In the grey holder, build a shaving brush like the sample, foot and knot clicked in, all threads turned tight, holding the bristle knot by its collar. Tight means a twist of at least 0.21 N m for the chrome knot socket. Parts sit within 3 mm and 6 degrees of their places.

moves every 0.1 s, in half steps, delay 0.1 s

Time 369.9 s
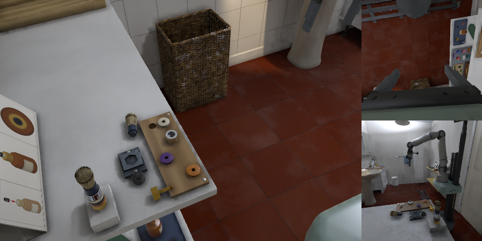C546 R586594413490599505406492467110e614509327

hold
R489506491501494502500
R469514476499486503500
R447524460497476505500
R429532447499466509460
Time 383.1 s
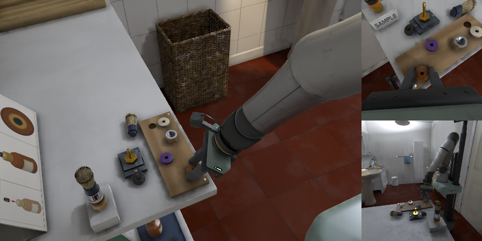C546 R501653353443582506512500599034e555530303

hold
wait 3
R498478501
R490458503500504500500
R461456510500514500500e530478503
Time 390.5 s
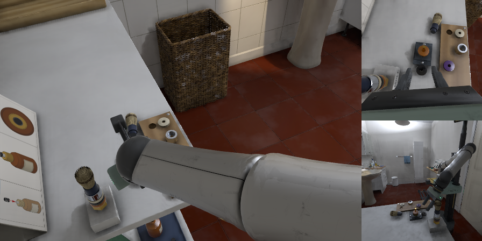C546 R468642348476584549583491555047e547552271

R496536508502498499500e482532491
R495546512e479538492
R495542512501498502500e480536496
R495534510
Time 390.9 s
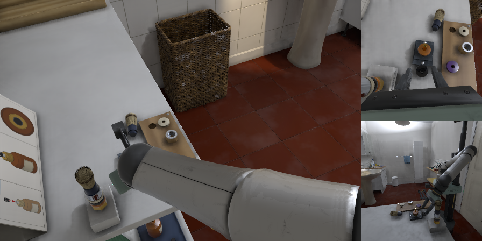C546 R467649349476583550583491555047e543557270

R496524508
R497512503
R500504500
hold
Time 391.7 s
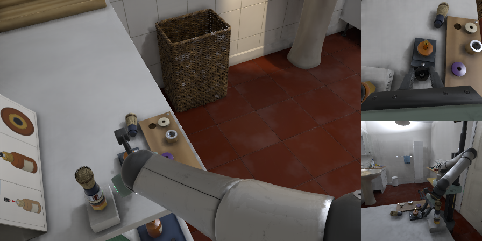C546 R466655351475583550583491556034e541561271

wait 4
R500476500
R497452505497496497500
R488442523484486488500e499452557
R479444540469476481500e485442605
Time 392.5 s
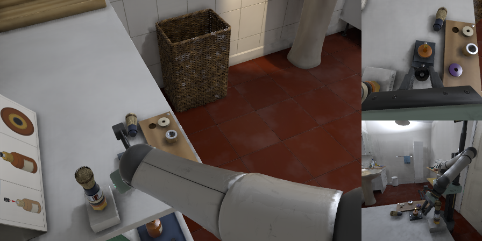C546 R466649351475584549582491557034e542558271

R477454547465472482500
R478468543468474485500
R483486533475480489500
R488498523486488494500
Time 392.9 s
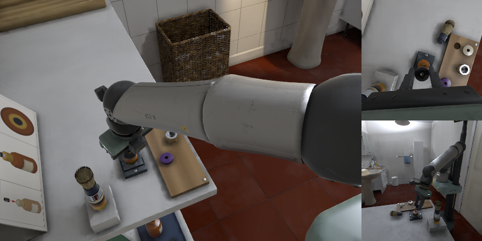C546 R462640360480595523568496573034e539549295

R495502510493494498500
hold
hold
hold
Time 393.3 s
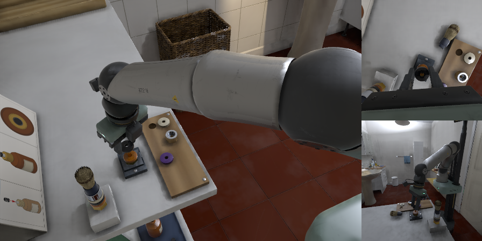C546 R460639363482597515564500577034e537549303

R500502500
R500504500503500501500
R500508500
R500510500
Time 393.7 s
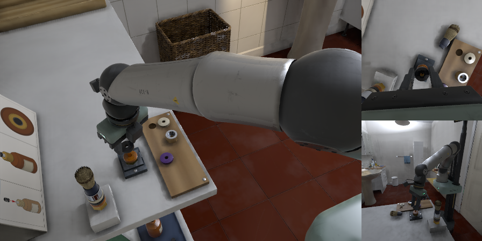C546 R460640363481597516564499577034e537549302

R500510500
R500510500
R500510500
R500512500
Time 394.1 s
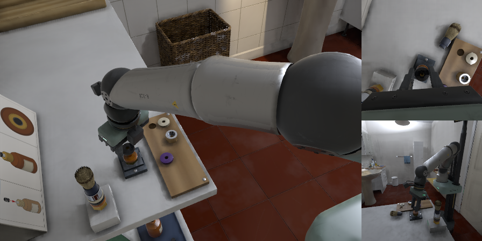C546 R460643363481597516564499577034e536550302

R500510500
R500512500
R500512500
R500510500
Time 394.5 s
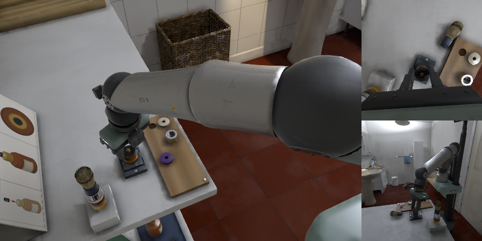C546 R460645363481597516564499577034e536551302

R500510500
R500512500
R500508500
R500504500
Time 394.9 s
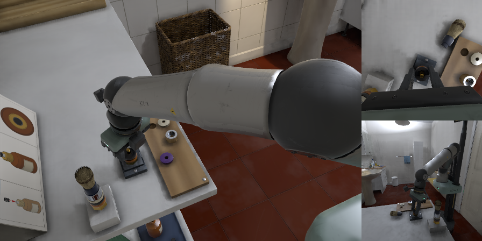C546 R460647363481597516564499577034e535552302

hold
hold
R500500500500500500513
hold
hold
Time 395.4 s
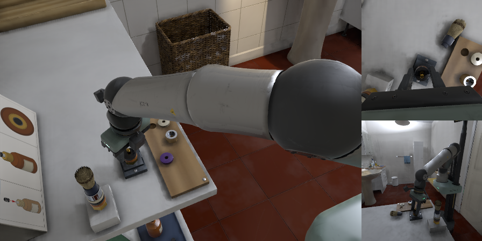C546 R460647363481597516564499577048e535552302

hold
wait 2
R500472500
R504448507503502503500
R525452534511510509500
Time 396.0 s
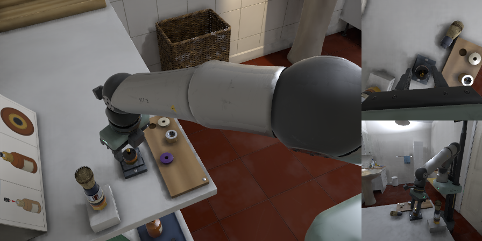C546 R460643364481597517564499577047e536551302

R547470563519518515500
R559488580524522522500
R565502586527524527500
R565512584525522526500
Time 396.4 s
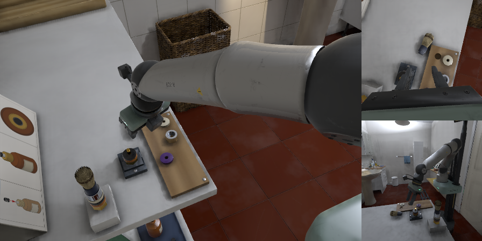C546 R473638380470588538576498565047e543542300

R557512574521516521500
R540512554514510512500
R524510530508506506500
R511504513503504503500
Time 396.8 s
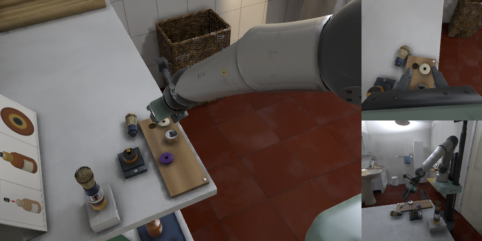C546 R483641392465579550582500558047e546537307

hold
R500500500
hold
R500504500
R497518505
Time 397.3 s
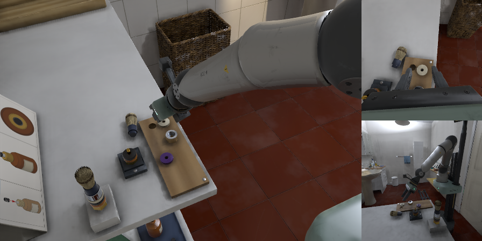C546 R483641393465579551582500557047e546537308

R492534509
R490542514
R491542511
R495534510
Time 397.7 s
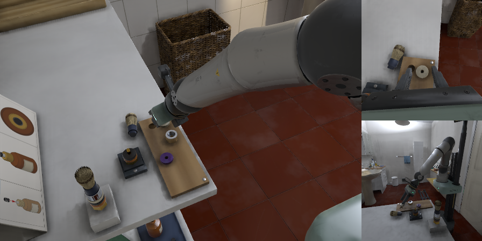C546 R482648395465579551582500557047e544540312

R495522506
R497510503
hold
hold
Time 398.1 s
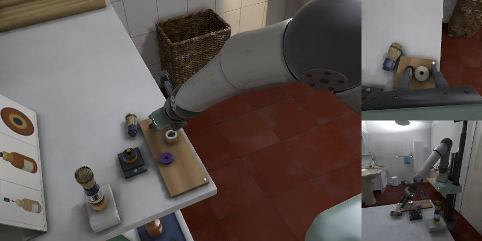C546 R481653396465579550582500557047e542542317

R502500499500498500460
R500500500500498500460
R500500500500500500466
hold
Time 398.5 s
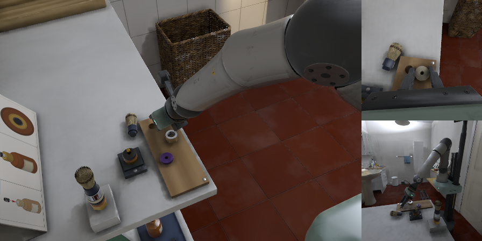C546 R481653396464579550582500558034e542542318

hold
hold
R496474495500498500500
R491448484500494500500
R472444452498484501500
